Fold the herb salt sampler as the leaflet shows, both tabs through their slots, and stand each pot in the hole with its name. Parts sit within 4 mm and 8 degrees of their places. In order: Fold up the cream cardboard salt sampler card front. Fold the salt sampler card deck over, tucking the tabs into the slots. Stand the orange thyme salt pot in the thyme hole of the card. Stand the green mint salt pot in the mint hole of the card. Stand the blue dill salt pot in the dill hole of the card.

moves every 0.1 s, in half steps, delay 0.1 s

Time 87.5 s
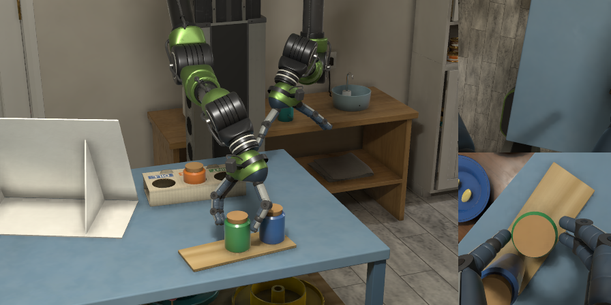C522 R502682612481590462410500543059t500462645i512538646m488538647e474626725 L539676716520594472409507458126t500602627i512397629m488398629e560655818

Rt500505500i500495500m500495500
Rt500499500i500495500m500495500
Rt500499500i500495500m500499500
Rt500505499i500498499m500497499
Rt500514497i500494499m500492498
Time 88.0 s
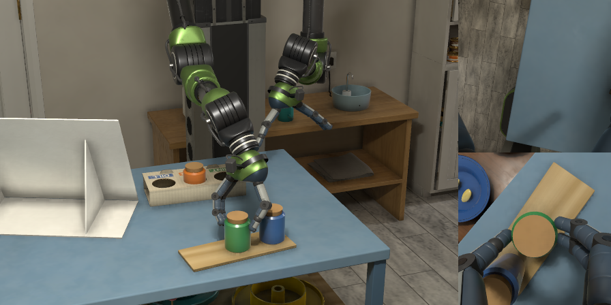C522 R502682612481590462410500543052t500464645i512532647m488533647e474626725 L539676716520594472409507458126t500602627i512397629m488398629e560655818

Rt500521495i500488497m500486497
Rt500521495i500486497m500485497
Ri500485497m500484497
hold
Rm500483496
hold
hold
R500496503
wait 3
R500494503
R500480503
R500460503
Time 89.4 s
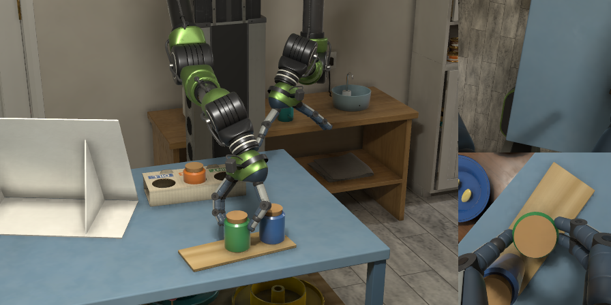C522 R502682612481590462410500543048t500467645i512532646m488533646e474626725 L539676716520594472409507458126t500602627i512397629m488398629e560655818

R500430503
R501402507
R499386523
R495388545
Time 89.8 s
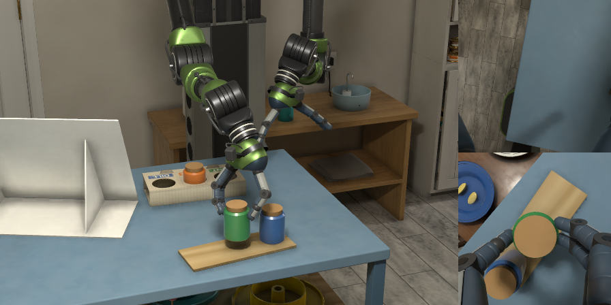C522 R502673612482590462410500543048t500467645i512532646m488533646e474627725 L539676716520594472409507458126t500602627i512397629m488398629e559655818

R492418580
R488452611
R485480632
R484494639
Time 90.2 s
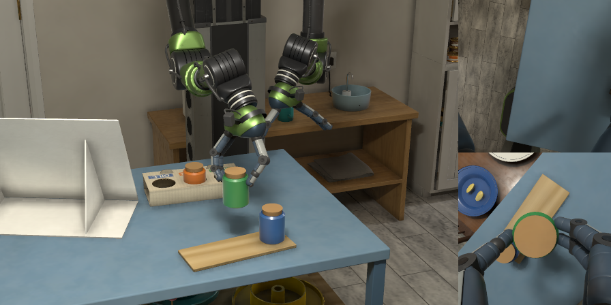C522 R501659622482590461410500543048t500467645i512532646m488533646e473633731 L539676716520594472409507458126t500602627i512397629m488398629e560655818

R485500644
R485504644
R485504644
R483504645
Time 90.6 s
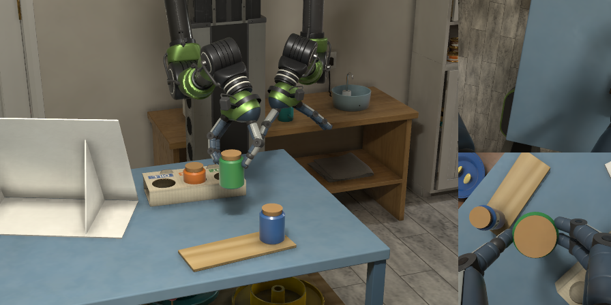C522 R498659647482590461410500543048t500467645i512532646m488533646e468647753 L539676716520594472409507458126t500602627i512397629m488398629e559655818

R485504647
R483504645
R485504641
R487504634
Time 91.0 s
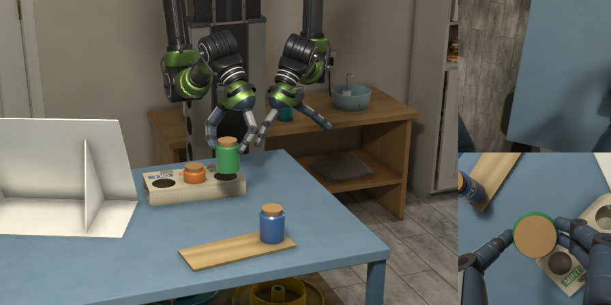C522 R497659666482590461410500543048t500467645i512532646m488533646e465652766 L539676716520594472409507458126t500602627i512397629m488398629e559655818

R488502611
R490502584503498500500
R495500551
hold
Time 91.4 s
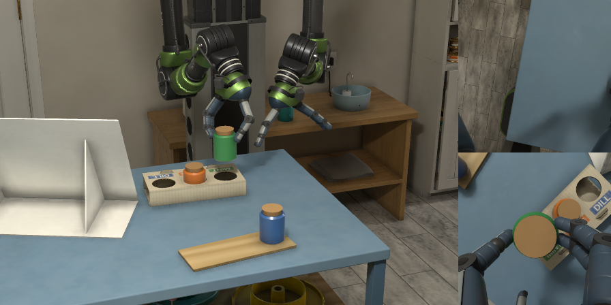C522 R495660685482590461410500543048t500467645i512532646m488533646e460655782 L539676716520594472409507458126t500602627i512397629m488398629e559655818

R501500510500500500500
hold
R500498503
hold
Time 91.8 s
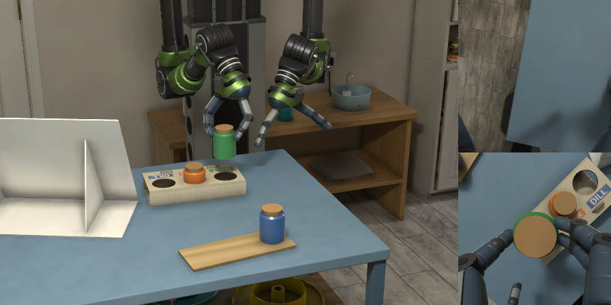C522 R495660688482591462409500542048t500467645i512532646m488533646e459655784 L539676716520594472409507458126t500602627i512397629m488398629e559655818

R498500504
R500512506
R503526506
R504546507
R505560509
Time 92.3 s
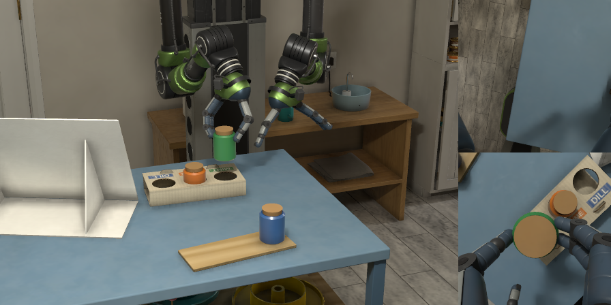C522 R495662688482591462409500542048t500467645i512532646m488533646e458655785 L539676716520594472409507458126t500602627i512397629m488398629e559655818

R502560509
R501554507
R500546503
R500544503
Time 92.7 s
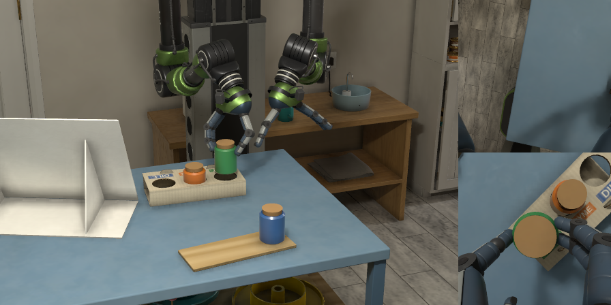C522 R495673689482591462409500542048t500467645i512532646m488533646e456655791 L539676716520594472409507458126t500602627i512397629m488398629e559655818

R499544501
R500550503
R501556507
R501550507
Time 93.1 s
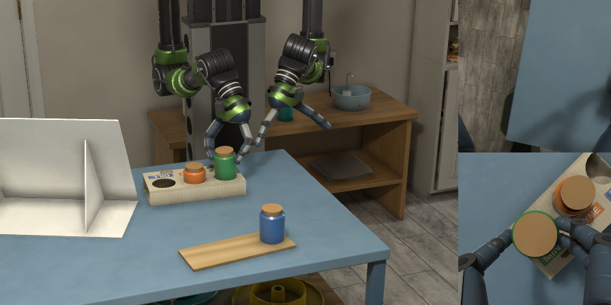C522 R495677688482590460409501542048t500468645i512532646m488533646e455655792 L539676716520594471409507458126t500602627i512397629m488398629e559655818

R501522501
R500506503
hold
hold
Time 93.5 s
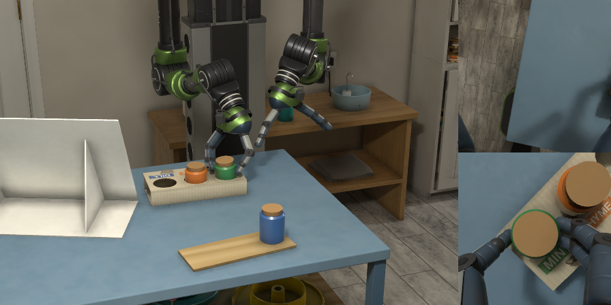C522 R495683689482591462409500542048t500468645i512532646m488533646e455655794 L540676716520594472409507458126t500602627i512397629m488398629e559655818

hold
Rt500515497i500488498m500488498
R499498501t500505499i500496499m500496499
Rt500499500i500501500m500501500
Rt500498500i500502500m500502500
Rt500497500i500503500m500503500
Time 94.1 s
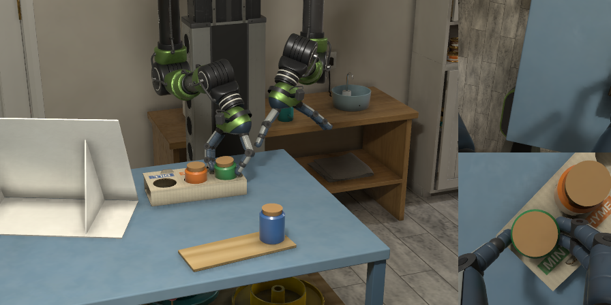C522 R495684689482591462409500542051t500466645i512534647m488534646e455655794 L539676716520594472409507458126t500602627i512397629m488398629e559655818

Rt500496500i500504500m500504500
Rt500487500i500512500m500511500
hold
Rt500493500
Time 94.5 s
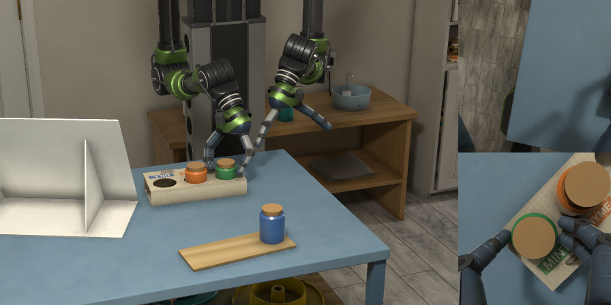C522 R495683689482591462409500542067t500457645i512541647m488542646e455655794 L539676716520594472409507458126t500602627i512397629m488398629e559655818

Ri500503500m500503500
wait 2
R501496501
R501484501
R501464501
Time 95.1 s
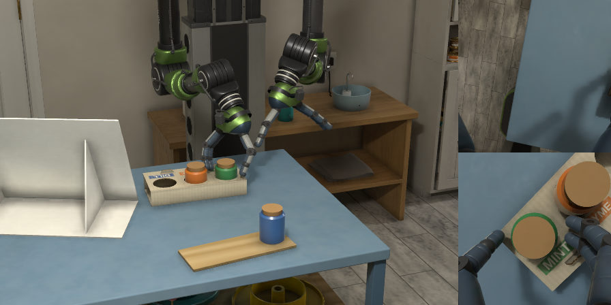C522 R495683689482591462409500542076t500453645i512546647m488546646e455655794 L539676716520594472409507458126t500602627i512397629m488398629e559655818

R500438503
R501418499
R511412474
R522418444
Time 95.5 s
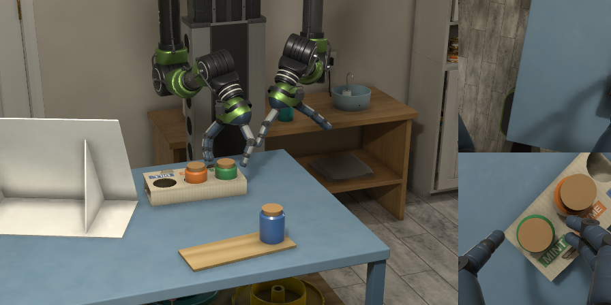C522 R495676689482590461409500542076t500453645i512546647m488546646e456655791 L539676716520594472409507458126t500602627i512397629m488398629e559655818

R535442408
R545468383
R551486369
R553492365
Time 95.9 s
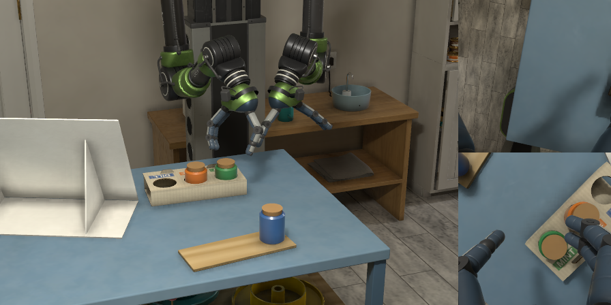C522 R500666676482591462409500542076t500453645i512546647m488546646e463654775 L539676716520594472409507458126t500602627i512397629m488398629e559655818

R554494364
R556496362499502499500
R556496362
R556496362
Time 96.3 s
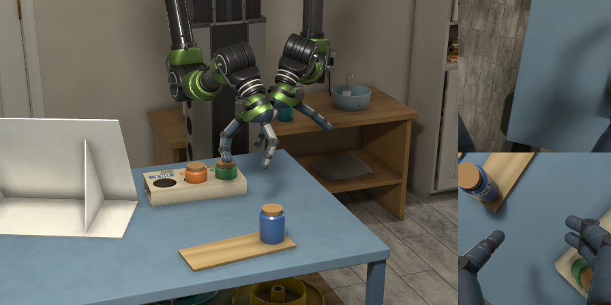C522 R508665654481591462410499543076t500453645i512546647m488546646e471647756 L539676716520594472409507458126t500602627i512397629m488398629e559655818

R554496364
R551498369
R543498393
R532498422
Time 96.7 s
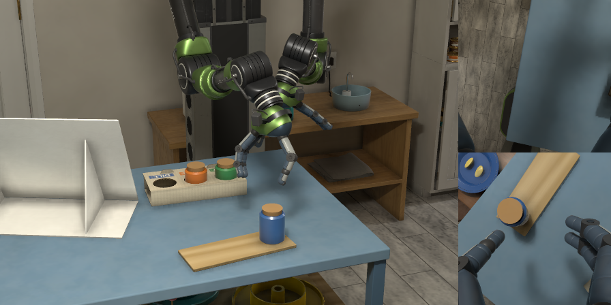C522 R517665631481591463410499544076t500453645i512546647m488546646e479636737 L539676716520594472409507458126t500602627i512397629m488398629e559655818

R519498456
hold
hold
hold
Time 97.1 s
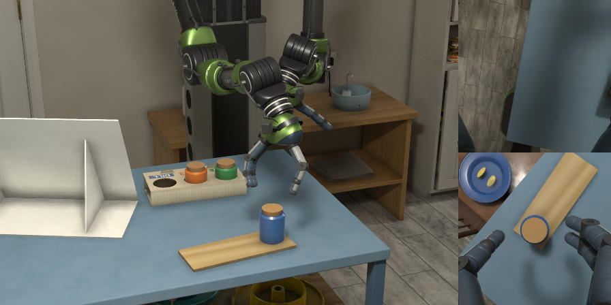C522 R521665621481591462410500544076t500453645i512546647m488546646e482628729 L539676716520594472409507458126t500602627i512397629m488398629e560655818

hold
R500518503
R500538503
R500566503
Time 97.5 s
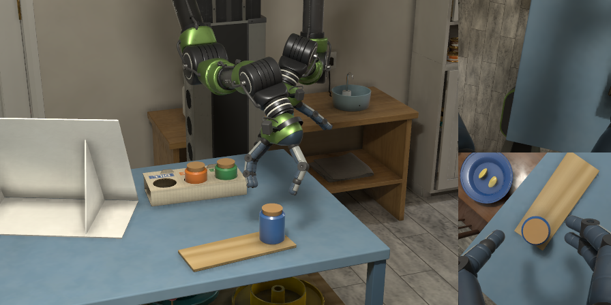C522 R521665620482591462410500543076t500453645i512546647m488546646e482628729 L539676716520594472409507458126t500602627i512397629m488398629e559655818

R500582503
R500580503
R500564503
R500538503
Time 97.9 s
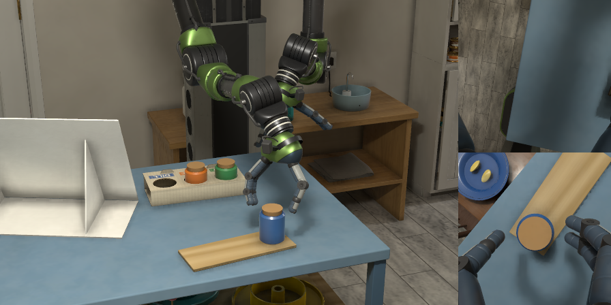C522 R521677621482591462410500543076t500453645i512546647m488546646e482628729 L539676716520594472409507458126t500602627i512397629m488398629e560655818

R500518503
hold
hold
hold
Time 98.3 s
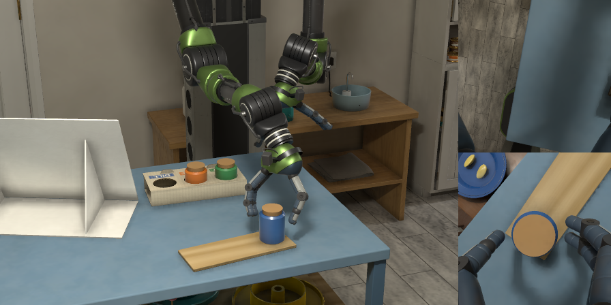C522 R521682621482591462410500543076t500453645i512546647m488546646e482629730 L539676716520594472409507458126t500602627i512397629m488398629e560655818

Rt500505501i500496500m500495501
Rt500506501i500495500
Ri500495500m500495500
Rt500505500i500495500m500495500
Rt500505500i500495500m500495500
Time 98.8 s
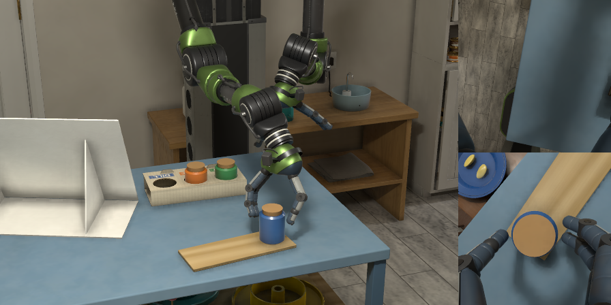C522 R521682621482591462410500543066t500458646i512542647m488541647e482629730 L539676716520594472409507458126t500602627i512397629m488398629e560655818

Rt500505500i500495500m500495500
Rt500505500i500495500m500495500
Rt500505500i500495500m500495500
Rt500505500i500495500m500495500
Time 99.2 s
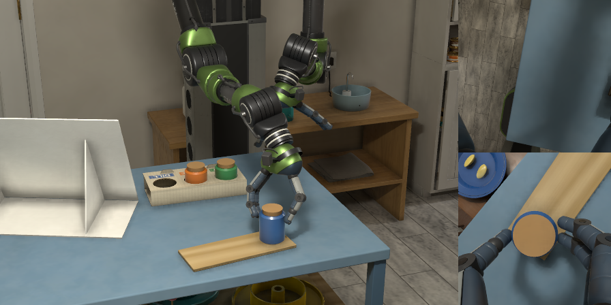C522 R521682621482591462410500543054t500464646i512536647m488535647e482629730 L539676716520594472409507458126t500602627i512397629m488398629e560655818

Rt500500499i500495500m500495500
Ri500495500m500499500
Rt500506499i500497499m500496499
Rt500515497i500493498m500491498
Rt500522495i500488497m500486497
Rt500522494i500486497m500484496
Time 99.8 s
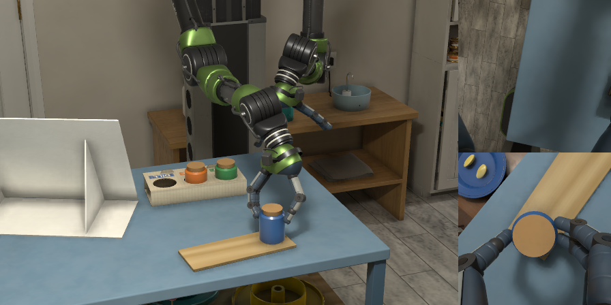C522 R521682621482591462410500543049t500467645i512532646m488533647e482629730 L539676716520594472409507458126t500602627i512397629m488398629e560655818

Ri500485496m500483496
hold
Rt500520495
Ri500485497
R499496501
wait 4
R500494503
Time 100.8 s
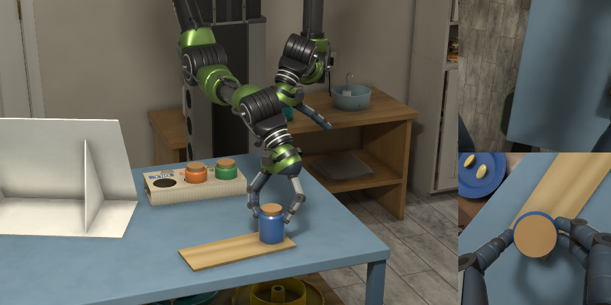C522 R521682620482591462410500543048t500468645i512532646m488533647e482629729 L539676716520594472409507458126t500602627i512397629m488398629e559655818

R500480503
R500462503
R500432503
R497406506
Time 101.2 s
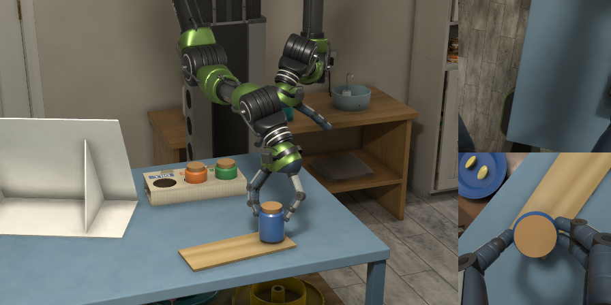C522 R521680620482591462410500543048t500468645i512532646m488533647e481629730 L539676716520594472409507458126t500602627i512397629m488398629e559655818

R487388515
R472388528
R447416551
R422450571
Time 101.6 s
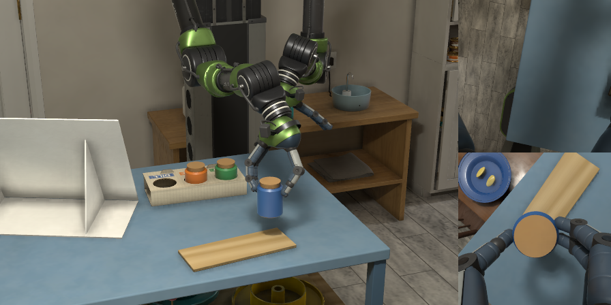C522 R519664622482590461410500543048t500468645i512532646m488533647e481629730 L539676716520594472409507458126t500602627i512397629m488398629e560655818

R405478586
R398494593
R395500596
R395502596
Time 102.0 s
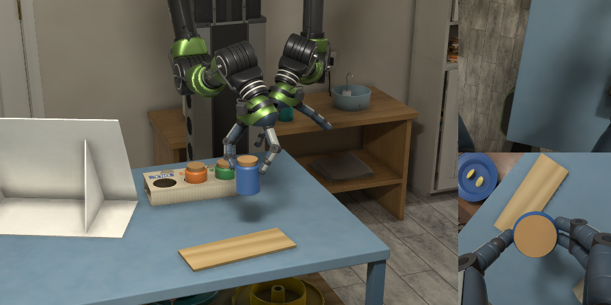C522 R506658634482590461410501543048t500468645i512532646m488533647e474639740 L539676716520594472409507458126t500602627i512397629m488398629e560655818

R395504596501498501500
R395504596
R395504596
R395504596
